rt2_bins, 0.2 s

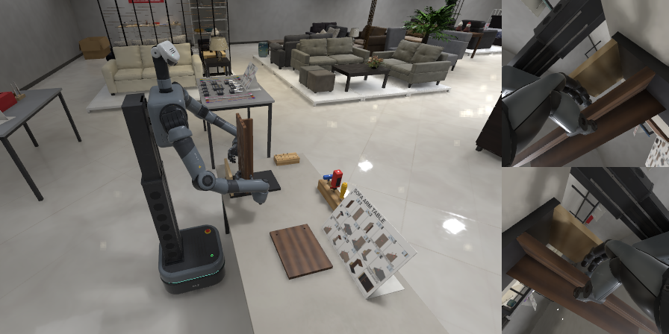R 417 -85 874, 35 94 1, -94 35 -1, 46, tips 17 15 124, 26 78 125, 6 78 125, -15 78 121. L 421 125 873, 27 -96 0, 96 27 0, 46, tips 17 -15 124, 26 -78 125, 6 -78 125, -15 -78 121. Base. Camera 127 -1332 1799, 21 80 -56, 96 -26 -1

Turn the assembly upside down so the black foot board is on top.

0 131 139 128 128 128 128 134 128 128 128 128 128 128 128 128 128 128 128 128 132 116 128 128 128 128 133 128 128 128 128 128 128 128 128 128 128 128 128 128 128 128
